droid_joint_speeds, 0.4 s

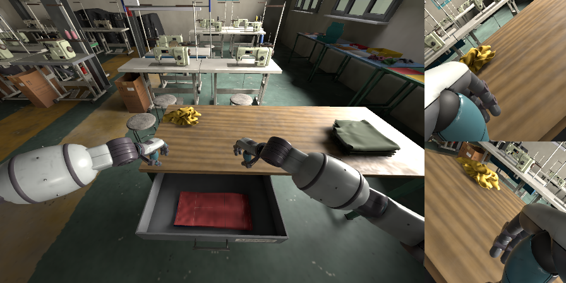R joints 51 51 -49 123 29 -62 40, 638 -146 900, 16 5 -99, 92 36 17, 41, tips 22 28 153, 30 89 155, 6 89 155. L joints 72 68 -74 122 31 -50 56, 639 260 897, 13 -2 -99, -96 24 -13, 40, tips 21 -27 153, 30 -88 154, 5 -88 155. Torso joints 501. Base. Head 0 45. Camera 183 0 1472, 71 0 -71, 0 -100 0

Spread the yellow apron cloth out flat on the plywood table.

[0.43, -0.32, -0.19, -0.61, 0.55, 0.25, -0.73, 0.66, 0.000, 0.000, 0.000, 0.000, 0.000, 0.000, 0.000, 0.000, 0.000, 0.32, -0.24, -0.11, -0.63, 0.71, 0.29, -0.83, 0.66, 0.000, 0.000, 0.000, 0.000, 0.000, 0.000, 0.000, 0.000, 0.000, -0.002, 0.000, 0.000, 0.000, 0.00, 0.00]
